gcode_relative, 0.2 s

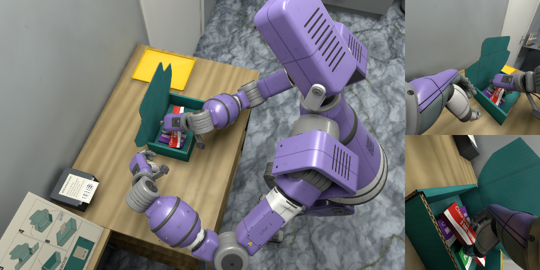R 521 8 901, 13 -48 -87, 97 26 0, 38, tips 16 20 125, 24 73 126, 6 72 125, -10 43 56. L 505 215 1021, -24 -52 -82, -91 42 0, 34, tips 15 -22 125, 24 -71 126, 6 -71 125, -10 -40 66. Base. Camera 225 572 1994, 15 -45 -88, -96 -29 -2

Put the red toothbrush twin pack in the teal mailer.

T1 G91 G1 X0.0 Y0.0 Z0.0 A0.0 B0.0 C0.0 S34.9
T1 M100 (thumb) -1.8 -8.3 1.3
T1 M100 (index) 0.3 3.2 0.6
T1 M100 (middle) 0.2 3.1 1.1
T2 G91 G1 X0.0 Y0.0 Z0.0 A0.0 B0.0 C0.0 S33.8
